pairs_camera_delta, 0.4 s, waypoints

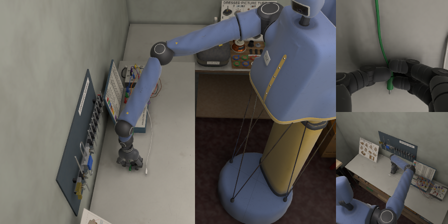R -208 307 1957, 2 64 77, 99 8 -9, 0, tips 0 -13 157, 15 4 159, -15 11 159. Base. Camera 2503, -2 -64 -77

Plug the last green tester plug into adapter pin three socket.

position x=+0 y=-5 z=-5 rotation rx=+0.1 ry=+0.0 rz=+0.0 thumb thumb_x=+0 thumb_y=+12 thumb_z=-7 index index_x=+0 index_y=-10 index_z=-5 middle middle_x=+0 middle_y=-12 middle_z=-5 | base forward=+0 left=+0 turn_left=+0.0
